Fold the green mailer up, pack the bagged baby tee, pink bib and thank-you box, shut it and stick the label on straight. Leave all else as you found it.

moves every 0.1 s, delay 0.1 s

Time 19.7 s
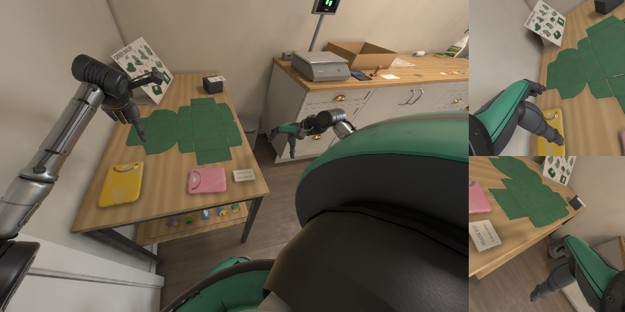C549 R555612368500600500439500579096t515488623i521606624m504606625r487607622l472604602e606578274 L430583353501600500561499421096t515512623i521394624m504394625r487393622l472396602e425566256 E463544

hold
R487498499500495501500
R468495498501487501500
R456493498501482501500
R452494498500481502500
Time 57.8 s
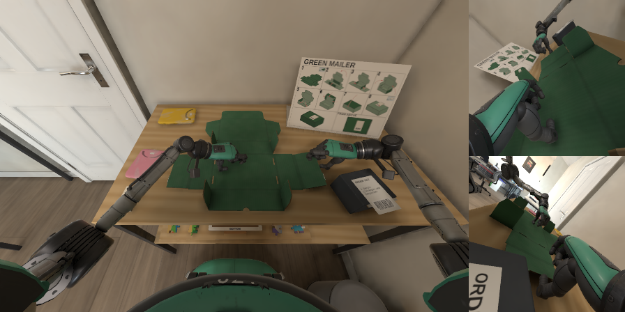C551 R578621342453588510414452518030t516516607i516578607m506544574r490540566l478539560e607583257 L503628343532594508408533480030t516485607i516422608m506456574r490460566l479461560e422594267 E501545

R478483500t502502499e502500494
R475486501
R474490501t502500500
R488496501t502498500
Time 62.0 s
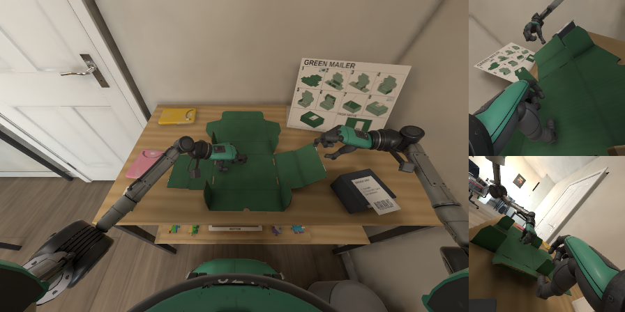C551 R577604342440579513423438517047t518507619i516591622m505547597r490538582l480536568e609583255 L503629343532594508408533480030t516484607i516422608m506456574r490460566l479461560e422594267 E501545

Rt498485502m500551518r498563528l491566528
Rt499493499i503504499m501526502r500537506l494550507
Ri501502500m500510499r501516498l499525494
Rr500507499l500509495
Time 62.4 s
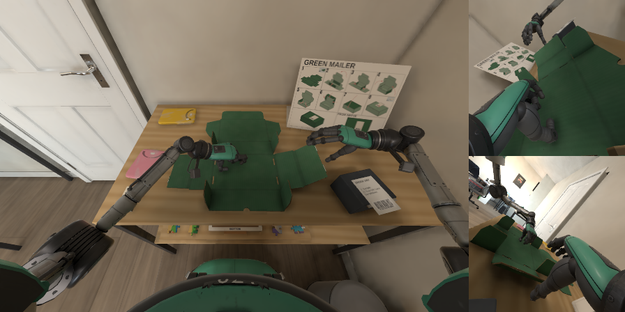C551 R577604342440579513423438517096t515488623i521605624m504603626r487600623l472598606e609583255 L503629343532594508408533480030t516484607i516422608m506456574r490460566l479461560e422594267 E501545

R497496503499499498500t500505501i500490501m500495500r500497499l500495502 L497504499t500504500
R491485505498498494500t500511501i500484501m500488500r500489499l500490505 L490488499
R485480507498496490500t500515501i500486501m500488500r500489500l500489504 L482475500501499499500
R481485508498495487500t500513500i500489500m500488500r500489500l500489501 L477473499503497501500t500500499
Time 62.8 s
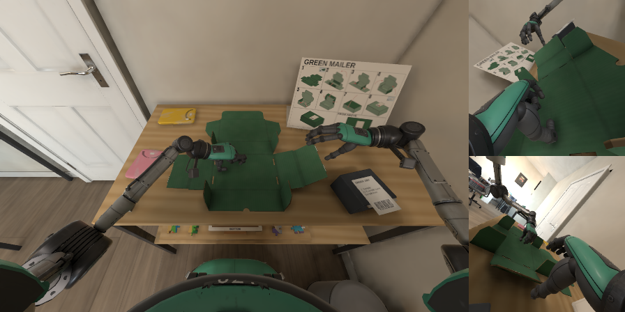C551 R575600343444582511419443516083t515497624i521593625m504597625r488596621l473592608e609580257 L500625342532594508408533480032t516487608i516422608m506456574r490460566l479461560e418593265 E501545

R477494508498494486500t500512500i500488500m500488500r500488500l500488500 L472483497505494505500t500498499
R472498509499494487500t500513500i500489500m500488500r500488500l500489500 L469493497507493507500t500498499
R464501511499495490500t500512500i500488500m500488500r500488500l500488500 L466500498508492508500
R456502511499496494500t500510500i500488500m500488500r500488500l500489500 L465502498508491509500t500499500
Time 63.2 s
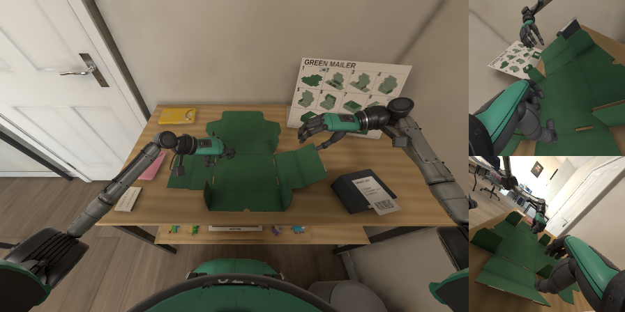C551 R565598347461592504409461510052t515513624i521578625m504582625r488581622l473576609e607577266 L488619342523595518407528474030t516484607i516422608m506456574r490460566l479461560e408590259 E501545

R450503511500496496500t500510500i500488500m500488500r500488500l500495500 L465501497509491509500e480494477
R447503511500497497500t500510500i500495500m500489500r500493500l500497500 L465501497509491509500e481494477
R447505510500497498500t500509500i500496500m500495500r500495500 L465502497508491510500e481492478
R448508510500497498500t500504500m500496500r500496500 L465502497508492510500e482490479
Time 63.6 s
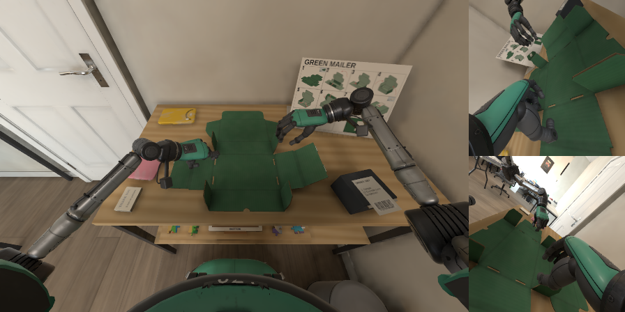C551 R543599351467594501406467505026t515526624i521566626m504567626r488568622l472568609e597579275 L472620341507594533408519465030t516484607i516422608m506456574r490460566l479461560e400587249 E501545

R451513510501497498500t500501499i500497499 L465501497509492509500e484490478
R456521508t500507498i500495499m500496499 L465502497508491509500
R461529507500499500500t500501500i500501500m500499500 L465504498507492509500
R465537506i500502501m500501500 L465509499506494507500
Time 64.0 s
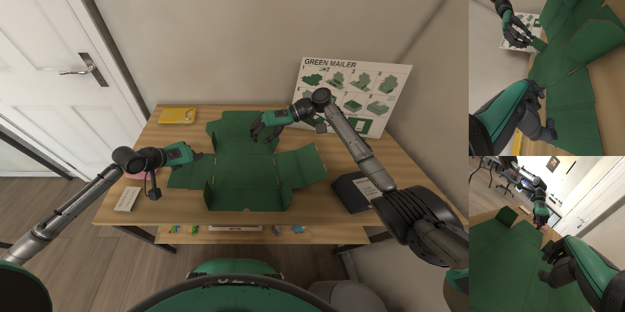C551 R523607355469595500405469501016t515531623i521562625m504563625r488565622l472567609e585581281 L456620340489589544412512455030t516484607i516422608m506456574r490460566l479461560e393583239 E501545

R472540504 L469515499504496505500
R483537502 L479520499
R493531501 L489522500
R498527500 L496521500
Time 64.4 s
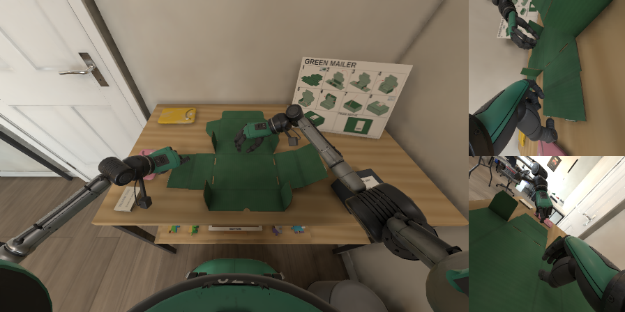C551 R513623357469595500405469501020t515530624i521565626m504565625r488565622l472567609e577584282 L445627340482586547413509451030t516484607i516422608m506456574r490460566l479461560e391580235 E501545

R500520499 L499516500
R501512499 L500508500
Rt499495502
R498510500t500493503 Lt503502500
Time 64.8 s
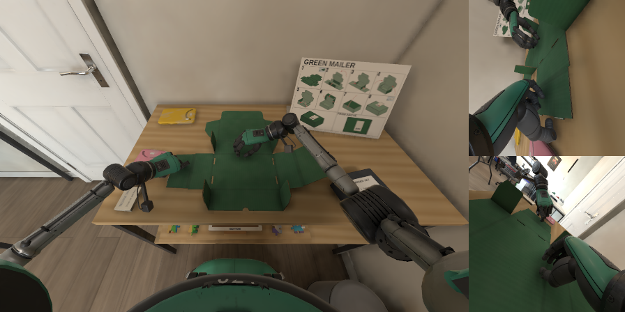C551 R513627358469595501405469501015t515535622i521565626m504565625r488565622l472567609e576584283 L444631341482586548413509451029t514483607i516422608m506456574r490460566l479461560e391581236 E501545

Rt500491503
Rt500490503 L502506501t504502501
R498512500t499489503 L505505501
Rt499488503 L509504501t505502500
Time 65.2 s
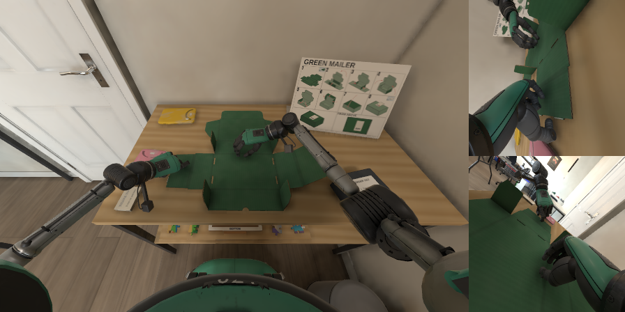C551 R513627358469595501405469501015t515534623i521565626m504565625r488565622l472567609e576584283 L444631341481586548413508451029t513484607i516422608m506456574r490460566l479461560e392582236 E501545

R499514499t499488502 L511504502
R499515499t499487502 L509502502500500496500t506501500
Rt498486502 L506499501500500488500t506500500
Rt498485503 L503495501499500482500t507498499e491489495
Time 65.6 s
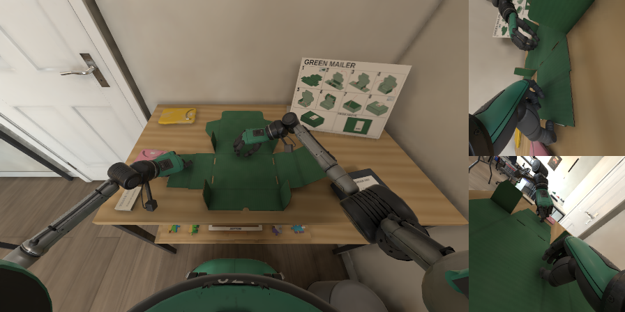C551 R513627358469595501405469501017t516533623i521565626m504565625r488565622l472567609e576584283 L447631341484586548413511451033t513487608i516422608m506456574r490460566l479461560e392582236 E501545

Rt498485503 L502492501499500480500
Rt498485503 L502490501499499480500t507496498
Rt497484503 L503489501500499482500t506495497
Rt497484503 L504492501500499487500
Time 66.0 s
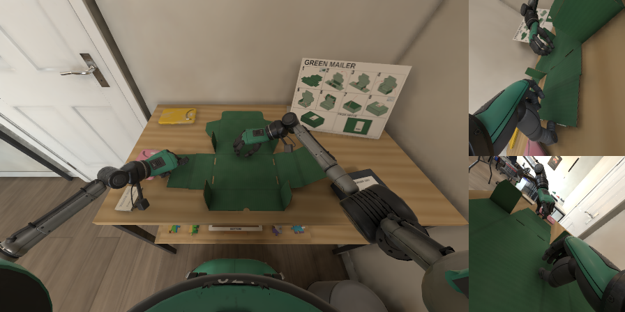C551 R513627358469595501405469501018t516532623i521565626m504565625r488565622l472567609e576584283 L447627341508588547419533451033t515488609i516422608m506456574r490460566l479461560e387575235 E501545

Rt497484503 L505496501499499493500t506494496
Rt497483503 Lt506494496
hold
hold
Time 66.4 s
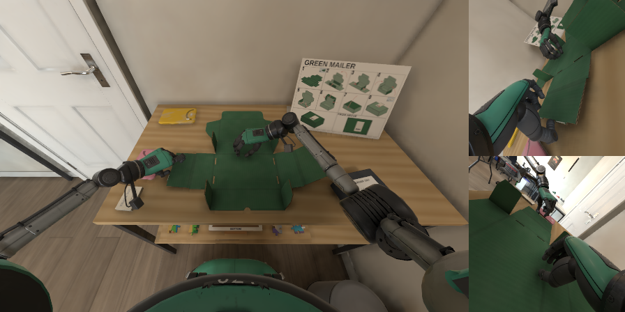C551 R513627358469595501405469501020t515530624i521565626m504565625r488565622l472567609e576584284 L447625341514587547422539451030t516484607i516422608m506456574r490460566l479461560e387575235 E501545

L507501502t505496497
L508500502
L509495502500500496500
L510490503500500495500
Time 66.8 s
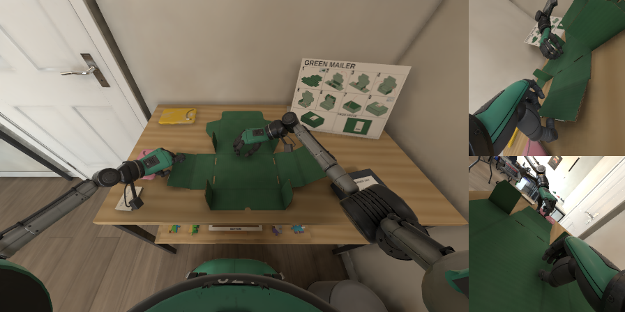C551 R513626358470595501405470501020t515530625i521565626m504565625r488565622l472567609e577584284 L447625341515587547422540451028t518482606i516422608m506456574r490460566l479461560e387574235 E501545

L513484502499499495500t503499499
L517482502499499496500t503500499
Rt498484501 L521483502
L524485502t503501499
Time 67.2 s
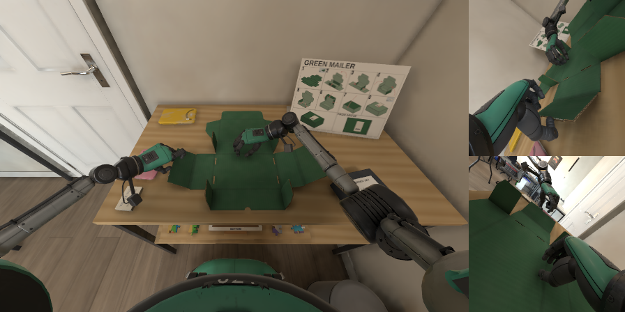C551 R513627358470595501405469501020t515530625i521565626m504565625r488565622l472567609e576584284 L451617341519586547425544451027t517481606i516422608m506456574r490460566l479461560e386573236 E501545

L526488502t502502499
L520490502
L493498501t499503500
L467509502t499503500
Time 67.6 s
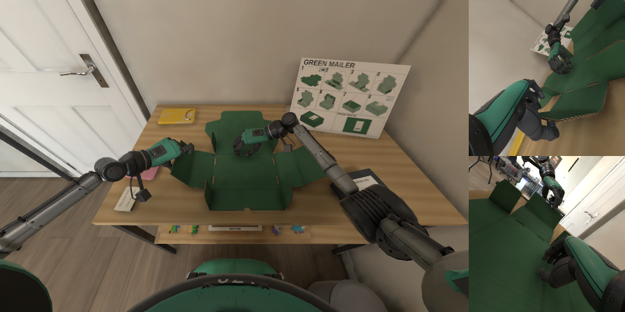C551 R513627358469595501405469501019t515531623i521565626m504565625r488565622l472567609e576584283 L459612341520586547425544451028t519482606i516422608m506456574r490460566l479461560e386574236 E501545

L460526503t498503500
L468537503t498502499
Rt498483503 L483527502t498501500
L495510502t499500500
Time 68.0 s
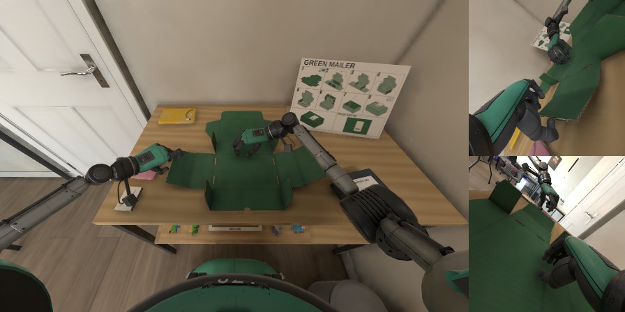C551 R513627358469595501405469501020t515530623i521565626m504565625r488565622l472567609e576584283 L444623341520586547426545450030t517484607i516422608m506456574r490460566l479461560e386574233 E501545

L499502502t499500500
hold
L501501502
L510501503
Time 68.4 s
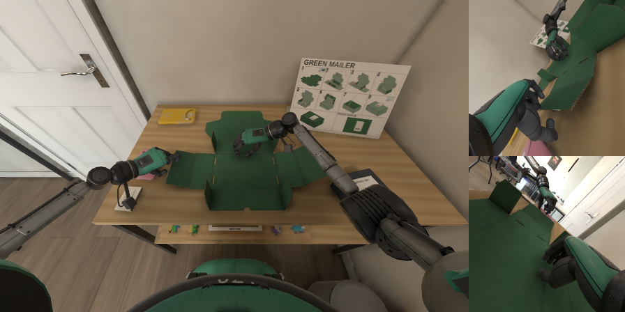C551 R513627358469595501405469501019t515530623i521565626m504565625r488565622l472567609e576584283 L444624341520586547425545451030t516484607i516422608m506456574r490460566l479461560e386574233 E501545

L518502504
L521505503
Rt499484503 L520505502
L516491501500500498500
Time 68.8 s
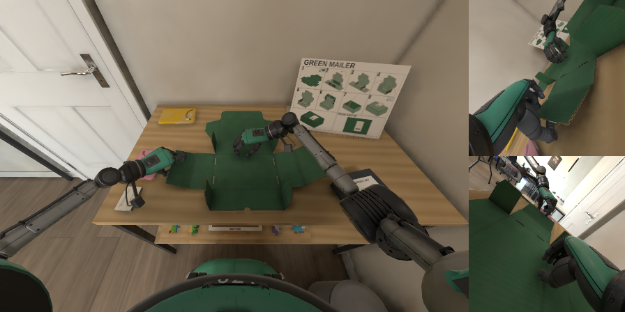C551 R513627358469595501405469501019t515530623i521565626m504565625r488565622l472567609e576584283 L451625342520586547425544450030t516484607i516422608m506456574r490460566l479461560e387575236 E501545

L513475502500500496500
L514469502499500495500
L517469502499500495500
L521470502500500495500
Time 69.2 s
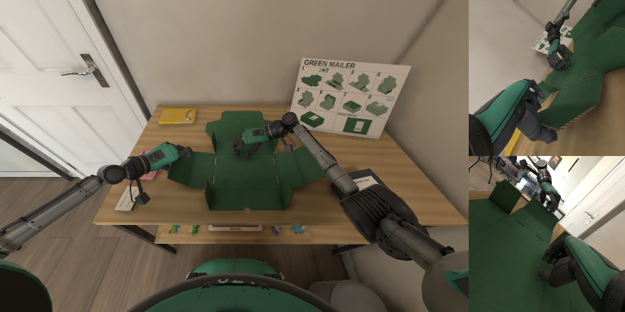C551 R513627358469595501405469501019t515531624i521565626m504565625r488565622l472567609e576584283 L457614342524585547428548450030t515484607i516422608m506456574r490460566l479461560e386573238 E501545

Rt498483503 L524473502500500495500t501499500
L527476502500500496500
L529479502500500497500
L531482502499500498500
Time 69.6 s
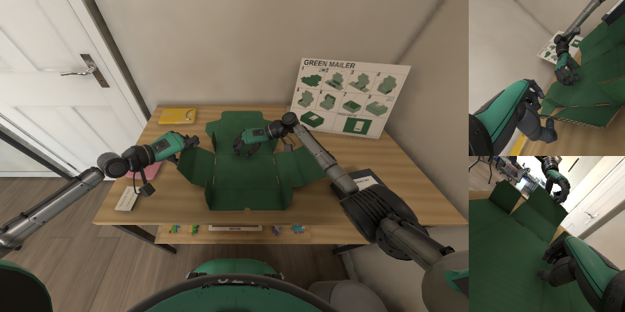C551 R513627358469595501405469501019t515531625i521565626m504565625r488565622l472567609e576584284 L468602342529583547431553451030t515484607i516422608m506456574r490460566l479461560e390579240 E501545

Rt498483502 L527487502499500498500t502500500
L501499502t502500499
L471511502
L455518502e473466486
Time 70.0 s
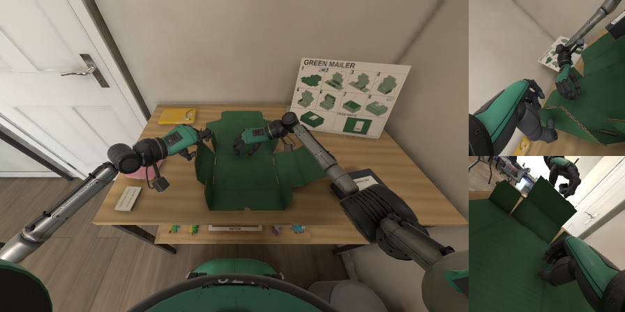C551 R513627358469595501405469501019t515531625i521565626m504565625r488565622l472567609e576584283 L473599341531583547432554450030t516484607i516422608m506456574r490460566l479461560e389578241 E501545

L453517503e478469486
Rt498482501 L457508504
L464499503t499500500
L479497502500500500500
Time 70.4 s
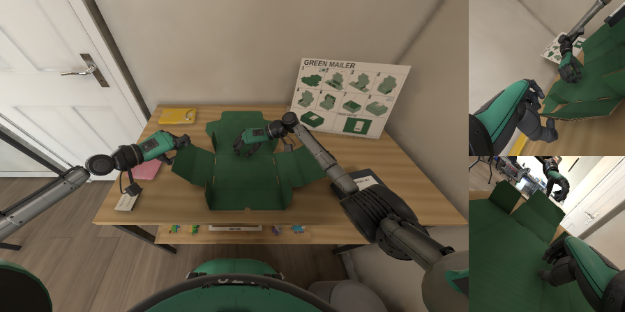C551 R513627358469595501405469501019t515530624i521565626m504565625r488565622l472567609e576584283 L454603341531583547432554450030t517484607i516422608m506456574r490460566l479461560e383568235 E501545

hold
L499501503
hold
L501501501498501500500
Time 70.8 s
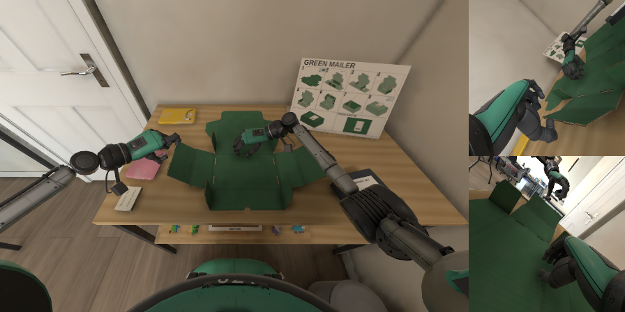C551 R513627358469595501405469501020t515530623i521565626m504565625r488565622l472567609e576584283 L451602341531582547432554451030t516484607i516422608m506456574r490460566l479461560e383569234 E501545

L507499495494509500500
L513497489490517500500
Rt498483503 L517497487489518500500
L520497487489514500500
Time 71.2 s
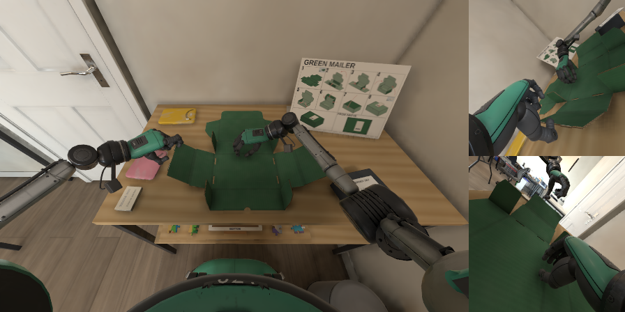C551 R513627358469595501405469501020t515530623i521565626m504565625r488565622l472567609e576584283 L455601337538586534424550457030t516484607i516422608m506456574r490460566l479461560e384569238 E501545

L529500487489504502500
Rt498483503 L537504488490494504500
L539506490492488505500
L538506492494485505500
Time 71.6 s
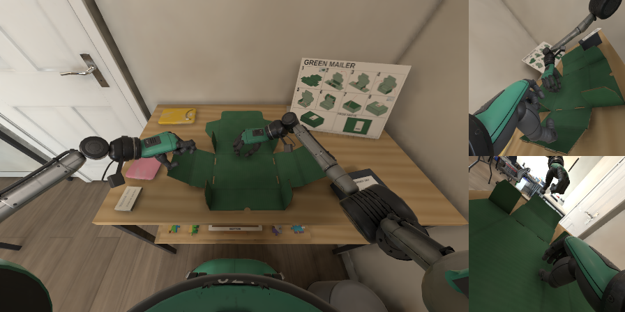C551 R513627358469595501405469501019t515531624i521565626m504565625r488565622l472567609e576584283 L468602330535592519422540452030t516484607i516422608m506456574r490460566l479461560e383566245 E501545

L540506492495483506500
L543507491495480507500
L544507491495478507500
L542510489494477506500
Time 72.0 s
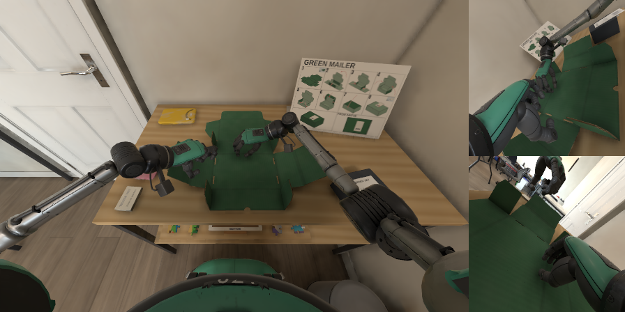C551 R513627358469595501405469501019t515530624i521565626m504565625r488565622l472567609e576584283 L485605326520596519434528430030t516484607i516422608m506456574r490460566l479461560e396584250 E501545

L538514485494477506500
L531520480494479505500
L523525476495481504500
Rt498482502 L517530473495481503500
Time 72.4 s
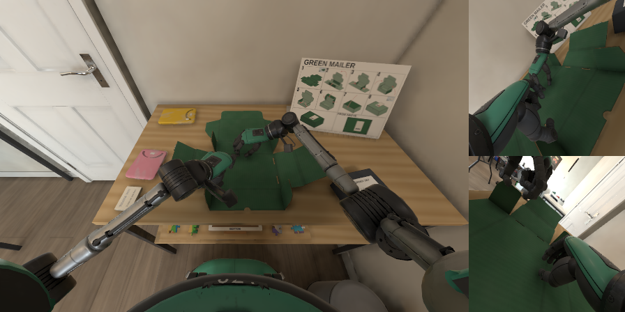C551 R513627358469595501405469501019t515531624i521565626m504565625r488565622l472567609e576584283 L499612318508599515459517410030t516484607i516422608m506456574r490460566l479461560e417599249 E501545

L514532473495482502500
L511533476496485502500
L508532481497488502500
L505529490498493501500
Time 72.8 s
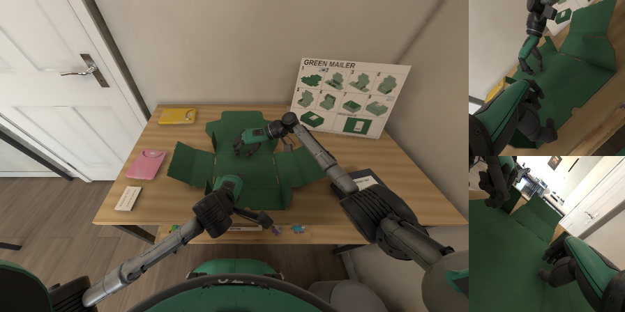C551 R513627358469595501405469501019t515530624i521565626m504565625r488565622l472567609e576584283 L504625306502599510482510402030t516484607i516422608m506456574r490460566l479461560e426604239 E501545

L502523498
L500513502
hold
hold
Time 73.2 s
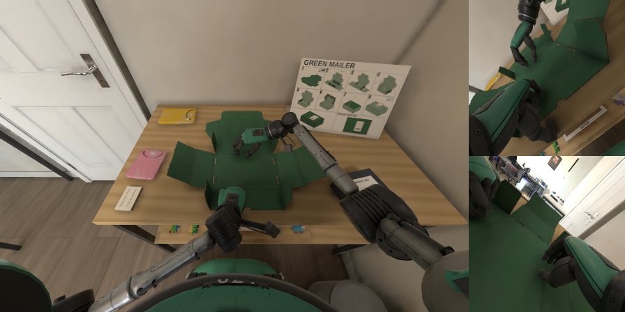C551 R513627358469595501405469501020t515530624i521565626m504565625r488565622l472567609e576584284 L506632304501600509486509401029t515483606i516422608m506456574r490460566l479461560e427604238 E501545

L499506507t501501501
R500516498 L499505512t501502501
R500516497t499483502 L499505515
Rt500483502 L499505515501500500500
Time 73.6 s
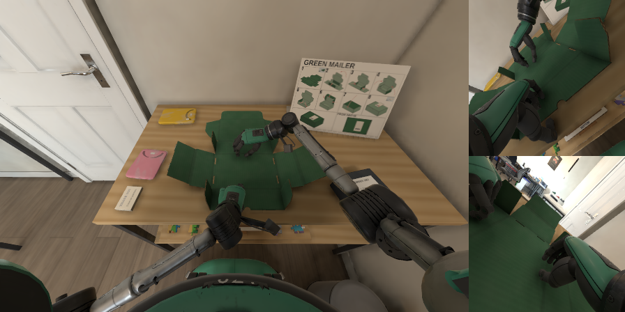C551 R513627358469595501405469501020t514530624i521565626m504565625r488565622l472567609e576585283 L506631306501600508486508401030t516484607i516422608m506456574r490460566l479461560e428605239 E501545

R501516498t501483502 L499501510508500499500
Rt502483502 L498497506515499498500e485496493
L498495504519500498500t500498499
Rt503483503 L499492503520500498500t499497499
